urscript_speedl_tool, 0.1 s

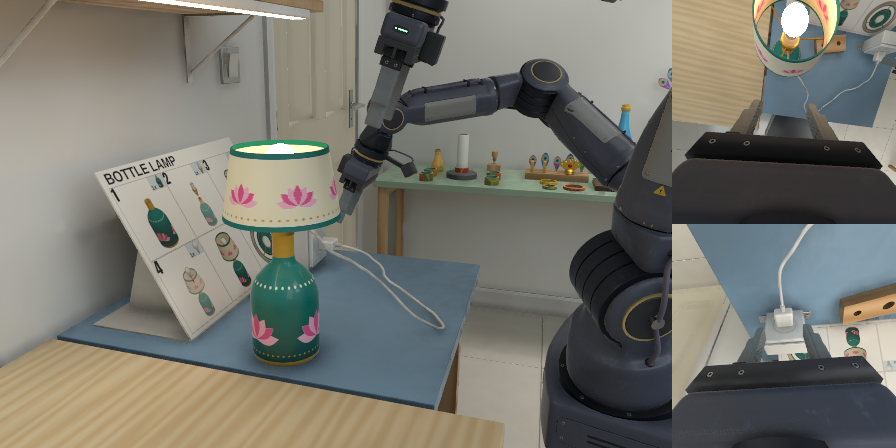R 15 315 1178, -37 92 13, -33 0 -94, 54. L 58 75 772, -30 95 11, 27 -3 96, 66. Camera 440, 0 28 96, 100 1 0

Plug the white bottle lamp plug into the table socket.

speedl(in_tool([0.026, 0.008, -0.228, 0.00, 0.00, 0.00]), a=5) # right
rq_move(130) # right
speedl(in_tool([0.000, 0.000, 0.000, 0.00, 0.00, 0.00]), a=5) # left
rq_move(102) # left
